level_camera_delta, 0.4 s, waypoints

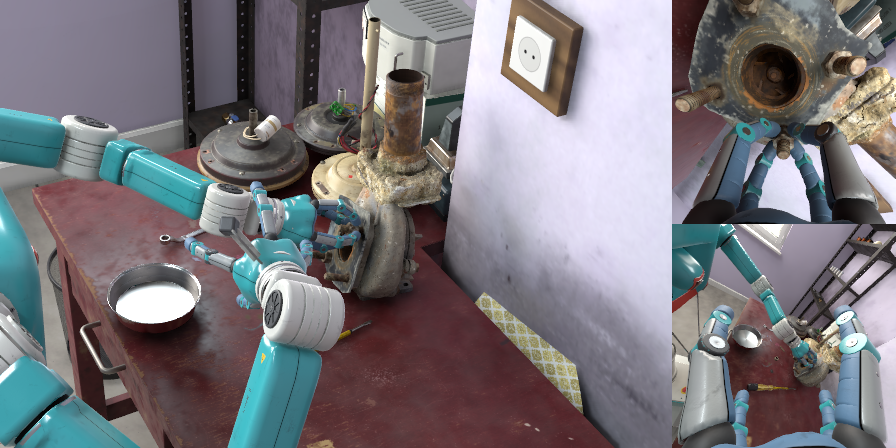R -65 850 1079, -32 29 90, 94 19 27, 126, tips 0 -73 123, 72 0 123, 0 72 123, -72 0 123. L 73 1087 1432, 92 32 25, -27 1 96, 17, tips 0 15 123, 15 0 123, 0 -16 123, -15 0 123. Camera 1227, 3 60 80, 100 -5 0

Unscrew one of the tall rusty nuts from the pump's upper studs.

R500500500500500500500 L499500500406468474485t500489494i485500492m500518490r517500490
